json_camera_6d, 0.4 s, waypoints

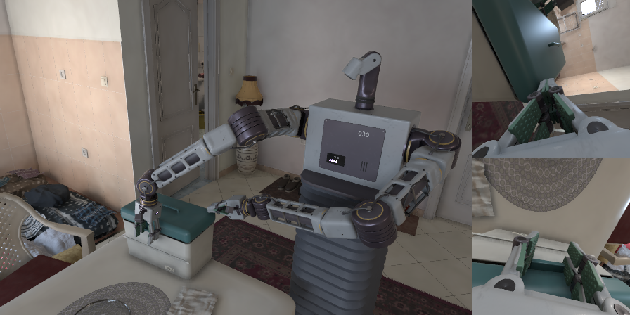R -341 291 1247, -17 88 44, -85 -35 39, 55. L -90 201 1322, -84 9 54, -23 -95 -20, 0. Camera 1612, 3 -93 -36
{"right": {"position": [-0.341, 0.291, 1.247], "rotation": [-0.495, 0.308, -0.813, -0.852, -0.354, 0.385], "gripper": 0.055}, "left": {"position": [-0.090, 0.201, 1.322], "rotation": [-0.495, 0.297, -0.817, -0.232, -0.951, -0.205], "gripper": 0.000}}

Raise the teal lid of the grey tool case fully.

{"right": {"position": [-0.337, 0.284, 1.243], "rotation": [-0.514, 0.266, -0.816, -0.840, -0.350, 0.415], "gripper": 0.045}, "left": {"position": [-0.094, 0.216, 1.329], "rotation": [-0.490, 0.300, -0.819, -0.243, -0.949, -0.202], "gripper": 0.000}}
